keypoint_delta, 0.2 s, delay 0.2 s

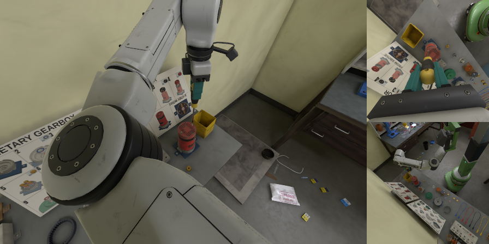R 42 296 362, 0 100 0, 14 0 -99, 31. Base. Head -6 52. Camera 650, 0 79 62, 100 0 0

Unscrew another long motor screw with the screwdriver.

R499500499539500478465500521 B500500500
